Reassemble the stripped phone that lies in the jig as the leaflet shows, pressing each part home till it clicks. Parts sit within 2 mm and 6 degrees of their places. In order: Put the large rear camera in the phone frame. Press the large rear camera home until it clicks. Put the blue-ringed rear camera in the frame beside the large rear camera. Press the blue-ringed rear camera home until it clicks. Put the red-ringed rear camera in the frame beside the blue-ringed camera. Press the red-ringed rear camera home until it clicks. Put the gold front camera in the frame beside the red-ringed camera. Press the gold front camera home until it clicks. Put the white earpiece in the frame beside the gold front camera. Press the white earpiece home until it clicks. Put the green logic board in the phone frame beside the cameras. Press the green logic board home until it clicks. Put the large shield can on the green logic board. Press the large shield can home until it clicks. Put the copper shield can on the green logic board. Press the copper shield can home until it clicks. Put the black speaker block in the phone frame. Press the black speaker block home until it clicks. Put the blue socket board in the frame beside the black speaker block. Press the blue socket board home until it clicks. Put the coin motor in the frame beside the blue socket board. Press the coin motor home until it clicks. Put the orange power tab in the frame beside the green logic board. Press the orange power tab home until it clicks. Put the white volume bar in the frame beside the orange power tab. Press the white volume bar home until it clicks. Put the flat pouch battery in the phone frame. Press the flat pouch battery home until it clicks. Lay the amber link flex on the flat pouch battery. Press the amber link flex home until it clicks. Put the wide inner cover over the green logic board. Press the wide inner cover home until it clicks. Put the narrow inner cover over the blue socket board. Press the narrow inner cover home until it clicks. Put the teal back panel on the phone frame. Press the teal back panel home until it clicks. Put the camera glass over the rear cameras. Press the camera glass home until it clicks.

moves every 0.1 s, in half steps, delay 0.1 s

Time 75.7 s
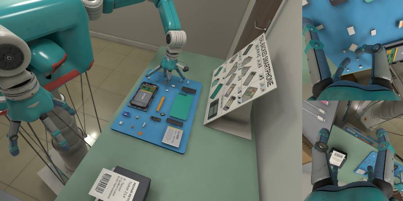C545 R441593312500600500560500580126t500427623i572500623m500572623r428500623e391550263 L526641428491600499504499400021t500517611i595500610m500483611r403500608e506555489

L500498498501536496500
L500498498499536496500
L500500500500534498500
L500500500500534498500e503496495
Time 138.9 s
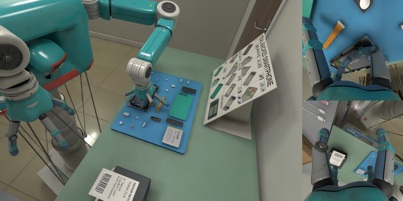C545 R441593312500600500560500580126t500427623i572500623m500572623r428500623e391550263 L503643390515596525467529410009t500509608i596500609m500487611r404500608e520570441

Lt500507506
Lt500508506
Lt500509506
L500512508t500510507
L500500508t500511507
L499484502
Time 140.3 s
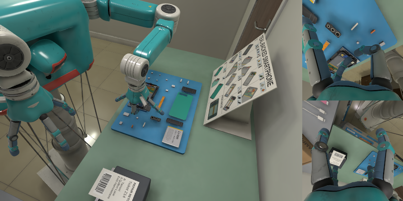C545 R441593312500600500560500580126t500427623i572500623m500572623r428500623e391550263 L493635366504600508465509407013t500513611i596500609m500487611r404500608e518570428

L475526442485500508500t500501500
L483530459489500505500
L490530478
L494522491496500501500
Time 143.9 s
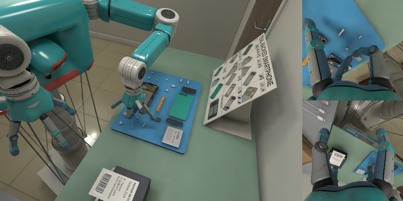C545 R442593312500600500560500580126t500427623i572500623m500572623r428500623e391550263 L490638374500600499465499406007t500510611i593500611m500489612r409500613e519571440

L505494602502500501500e502484597
L505500602502502501500e494484597
L504504598e488482598
L503508584e485486586
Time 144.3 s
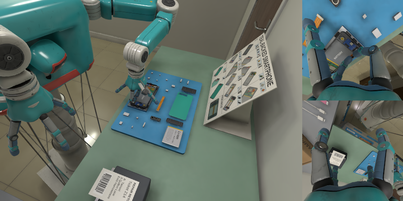C545 R442593312500600500560500580126t500427623i572500623m500572623r428500623e391550263 L491638393500600500464499407007t500510611i593500611m500489612r409500613e518567461

L503512567e484490566
L504514547e487496545
L501514529e492498525
L500508515
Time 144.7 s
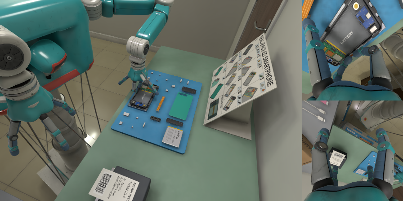C545 R441593313500600500560500580126t500427623i572500623m500572623r428500623e391550263 L492641406499600500464499407007t500510611i593500611m500489612r409500613e515566472

hold
hold
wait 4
L500500498
L500502498500498500500
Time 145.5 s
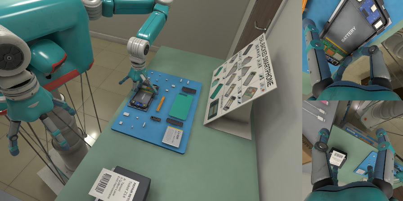C545 R441593312500600500560500580126t500427623i572500623m500572623r428500623e391550263 L492642407499600500464500407007t500510611i593500611m500489612r409500613e515566472

L500504500
L500504500
hold
L498500499t500499500m500504497r499500499
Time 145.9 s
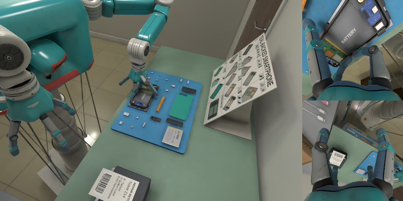C545 R441593312500600500560500580126t500427623i572500623m500572623r428500623e391550263 L492643406499600500465500406007t500510611i593500611m500489612r409500613e515567472

L498500500
L500500502
Lr501500501
Lm500503498
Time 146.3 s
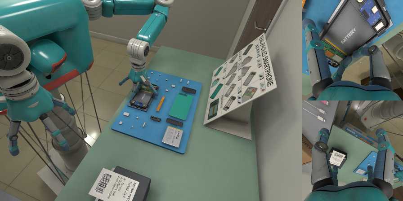C545 R441593312500600500560500580126t500427623i572500623m500572623r428500623e391550263 L492643406499600500465500406007t500509611i593500611m500489612r408500612e515567472

Lm500501499r501500500
Lt500501500m500499500r500500499
Lt500502500m500498500r499500499
Lt500503500m500497500
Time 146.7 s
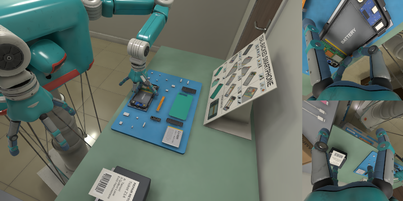C545 R441593312500600500560500580126t500427623i572500623m500572623r428500623e391550263 L492643406499600500465500406008t500510610i593500611m500489611r410500613e515567472

L498500500
Lm500497501
hold
hold
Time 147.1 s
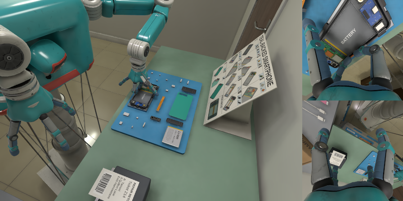C545 R441593312500600500560500580126t500427623i572500623m500572623r428500623e391550263 L492643406499600500465500406012t500512610i593500611m500487611r409500612e515567472

L498486499496500501500m500497502
L496476493490500502500
L494476485481500507500t500501500i501500499m500499500r499500499
L493484479475500508500i502500498m500501499r497500498
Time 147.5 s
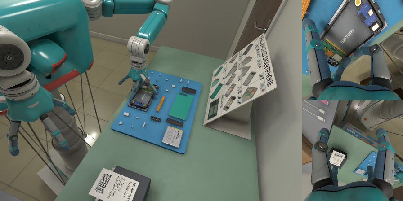C545 R441593312500600500560500580126t500427623i572500623m500572623r428500623e391550263 L491639404496599490466489407015t500513610i593500611m500485612r408500612e515565475

L492492477471500509500t500501501r496500497
L491500480474500511500i503500497
L492506484479500507500m500501500r498500498
L495510489484500504500r499500499
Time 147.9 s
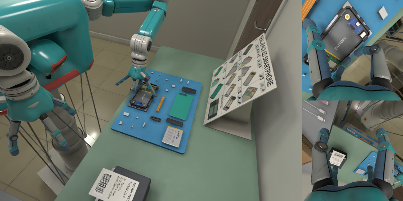C545 R441593313500600500560500580126t500427623i572500623m500572623r428500623e391550263 L490640399490596474467473410014t500514611i593500612m500486611r404500609e512565480

L497510495i502500498
L500508498r498500498
L498506500500500502500i502500498
L499506502i504500496
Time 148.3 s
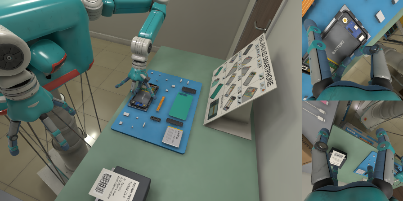C545 R441593312500600500560500580126t500427623i572500623m500572623r428500623e391550263 L490642399489595471467469411013t500514611i591500613m500487611r405500610e512567481

L499508502
L498510500
L498510500
L498510499m500497503
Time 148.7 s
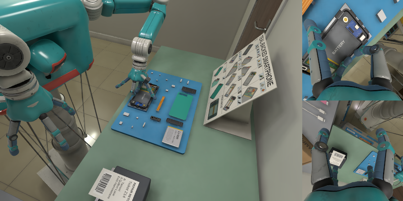C545 R441593313500600500560500580126t500427623i572500623m500572623r428500623e391550263 L490642399489595472467470411011t500514611i592500612m500489609r405500610e512567481

L498510499
Lm500495504
hold
Lm500494505
L496508499
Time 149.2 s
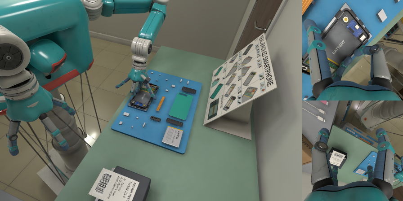C545 R441593313500600500560500580126t500427623i572500623m500572623r428500623e391550263 L490642399490596472467470410011t500514612i592500612m500489609r405500610e512567480

L496494499m500494505
L499476494498500500500m500494505
L504462476501500498500m500495504
L510456456507500494500m500501499
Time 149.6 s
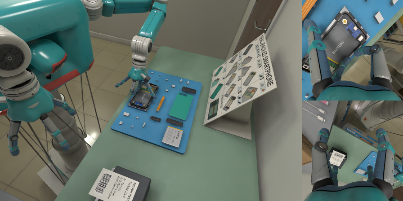C545 R441593313500600500560500580126t500427623i572500623m500572623r428500623e391550263 L490638396490596473467471410017t500514612i592500612m500483614r405500610e513566479

L516464432513498493500m500503497
L521474414516498490500e534506390
L524486407516500490500e526502376
L524498407515500488500e514508377
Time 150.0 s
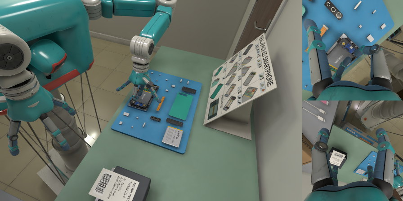C545 R442593312500600500560500580126t500427623i572500623m500572623r428500623e391550263 L495633379496599483466483408014t500514611i592500612m500486612r405500610e519566457

L520510410515498488500e504512379
L520518416515500488500t500504500m500496500e495518390
L516528434512500491500t500505500m500495500e490518412
L512532450509500494500e488518435
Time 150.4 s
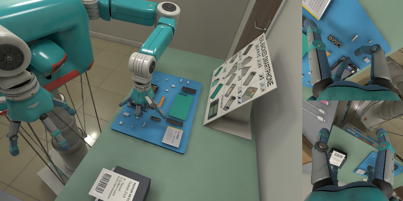C545 R442593312500600500560500580126t500427623i572500623m500572623r428500623e391550263 L500638361505600496465497406021t500517612i592500612m500483611r405500610e519570433

L506532474505500497500
L501524489501500498500
L500514498
hold
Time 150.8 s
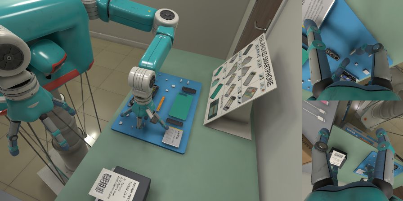C545 R442593312500600500560500580126t500427623i572500623m500572623r428500623e391550263 L500643358506600497465500406024t500518611i592500612m500481612r405500610e517573428

L498498500
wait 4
L499502502
L499506502
L498506500
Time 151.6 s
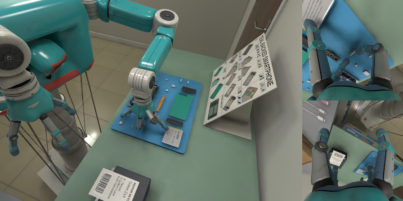C545 R441593312500600500560500580126t500427623i572500623m500572623r428500623e391550263 L500644358506600497465500406024t500518611i592500612m500481612r405500610e517574428

L498506500
L498504500
L498502500
hold
